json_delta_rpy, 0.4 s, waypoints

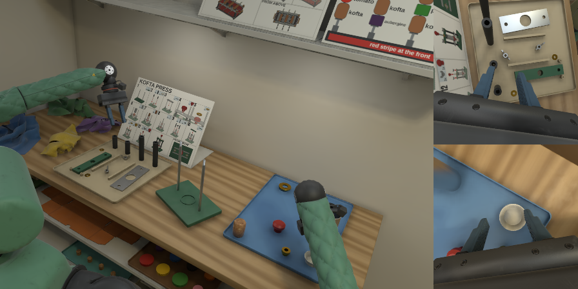R 470 -733 65, 11 -32 -94, -95 -32 -1, 64. L 902 73 156, -33 -35 -87, -73 69 0, 40. Base. Camera -399 -463 843, 87 7 -48, 14 -98 11

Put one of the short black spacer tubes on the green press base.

{"right": {"position": {"x": -14.1, "y": -0.3, "z": 0.1}, "rotation": {"roll": -9.6, "pitch": -3.0, "yaw": 23.4}}, "left": {"position": {"x": 33.9, "y": 43.3, "z": -59.7}, "rotation": {"roll": -11.0, "pitch": 10.1, "yaw": 23.1}}, "base": {"forward": -0.1, "left": -0.1, "turn_left": 0.0}}
